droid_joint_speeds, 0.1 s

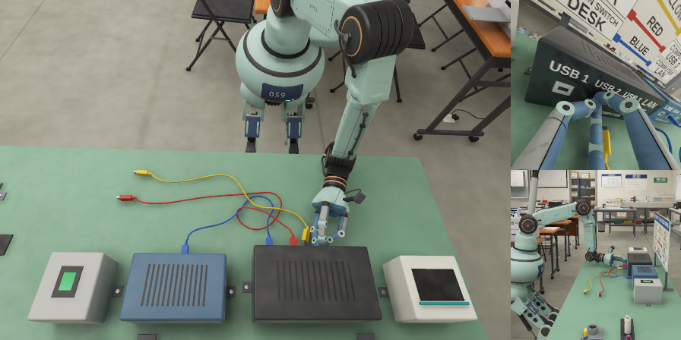R joints -17 59 107 35 -82 83, 606 58 47, 95 -31 -11, -30 -95 3, 0, tips 0 1 143, 9 1 146, -7 5 147. Torso joints 230. Base. Camera 806 -148 713, -53 6 -85, 2 100 6

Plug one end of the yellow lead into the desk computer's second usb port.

[0.00, 0.00, 0.00, 0.00, 0.00, 0.00, 0.76, 0.000, 0.000, 0.000, 0.000, 0.000, 0.000, 0.000, 0.000, 0.000, 0.000, 0.000, 0.000, 0.00]
